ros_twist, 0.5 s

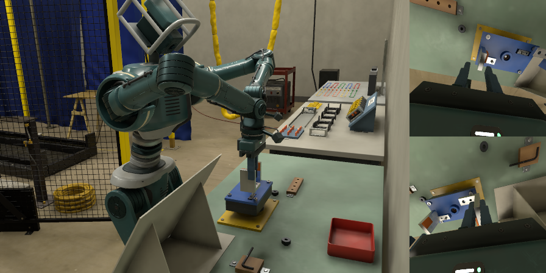R 423 -101 1004, 0 0 -100, -2 -100 0, 12. L 364 90 1010, 0 0 -100, 0 -100 0, 34. Base. Camera 755 -1127 1434, -41 87 -27, 91 42 -3

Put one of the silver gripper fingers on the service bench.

right_twist: {linear: {x: 0.128, y: -0.130, z: -0.053}, angular: {x: 0.00, y: 0.00, z: 0.04}}
right_gripper: {position: 0.000}
left_twist: {linear: {x: -0.012, y: -0.015, z: 0.001}, angular: {x: 0.00, y: 0.00, z: 0.00}}
left_gripper: {position: 0.034}
cmd_vel: {linear: {x: 0.000, y: 0.000}, angular: {z: 0.000}}
